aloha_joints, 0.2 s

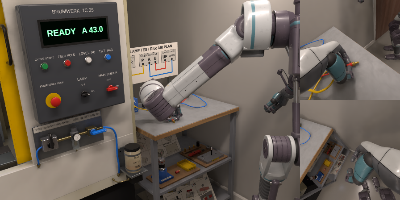R joints 4 17 -34 139 14 -89 88, 351 67 89, -16 74 -66, 78 -31 -54, 15, tips 24 33 133, 26 83 135, 8 55 93. L joints -8 48 24 93 86 -84 -70, 381 590 -2, -14 -4 -99, -54 84 5, 0, tips 24 -43 132, 28 -69 134, 9 -54 86. Torso joints 539. Base. Camera -1240 341 645, 93 22 -29, 21 -98 -5
[-0.138, 0.836, 0.421, 1.624, 1.503, -1.474, -1.221, 0.00, 0.024, -0.043, 0.132, 0.028, -0.069, 0.134, 0.009, -0.054, 0.086, 0.073, 0.297, -0.590, 2.423, 0.245, -1.559, 1.527, 0.13, 0.024, 0.033, 0.133, 0.026, 0.083, 0.135, 0.008, 0.055, 0.093, 0.539, 0.000, 0.000, 0.000]

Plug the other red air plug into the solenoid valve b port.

[-0.143, 0.838, 0.445, 1.648, 1.503, -1.470, -1.165, 0.00, 0.027, -0.062, 0.123, 0.031, -0.052, 0.125, 0.009, -0.054, 0.082, 0.072, 0.298, -0.590, 2.424, 0.245, -1.558, 1.527, 0.13, 0.024, 0.033, 0.133, 0.026, 0.083, 0.136, 0.008, 0.055, 0.093, 0.539, 0.000, 0.000, 0.000]
